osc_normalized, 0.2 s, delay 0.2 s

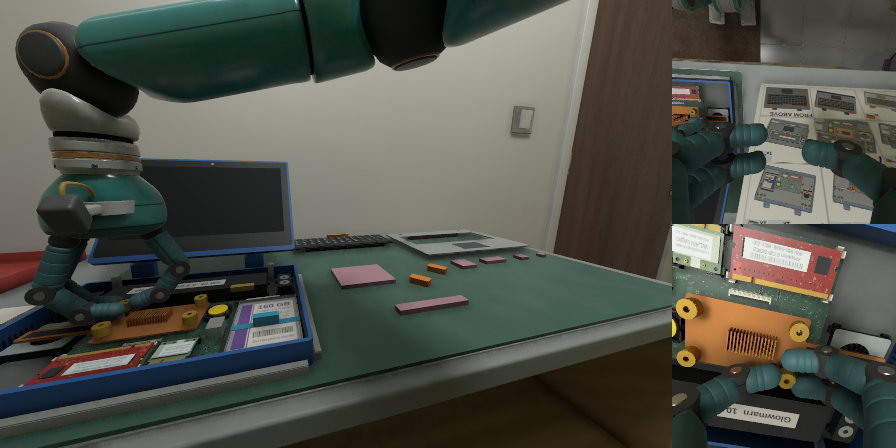R 461 139 25, 0 0 -100, -26 96 0, 3, tips 0 -11 129, 12 7 129, -12 12 131. L 371 342 248, 0 1 -100, 1 100 1, 24, tips 0 22 129, 12 -20 131, -12 -20 130. Base. Camera 188 -24 163, 95 -25 -18, -25 -97 0

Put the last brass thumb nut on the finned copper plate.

[0.000, 0.000, 0.000, 0.000, 0.000, 0.000, 0.81, 0.000, -0.027, 0.002, 0.000, 0.021, 0.000, 0.000, 0.022, 0.002, 0.000, 0.000, 0.000, 0.000, 0.000, 0.000, 0.61, 0.000, 0.000, 0.000, 0.000, 0.000, 0.000, 0.000, 0.000, 0.000, 0.000, 0.000, 0.000]
